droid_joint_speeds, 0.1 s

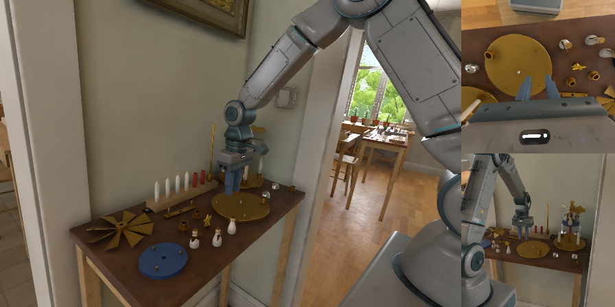R joints -5 31 1 109 -1 40 -3, 541 51 83, 0 0 -100, -17 99 0, 28. Torso joints 536. Base. Camera 103 500 369, 69 -67 -27, -67 -73 9

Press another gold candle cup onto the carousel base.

[-0.39, 0.32, 0.00, -0.34, -0.01, 0.02, 0.40, 0.75, 0.000, 0.000, 0.000, 0.00]
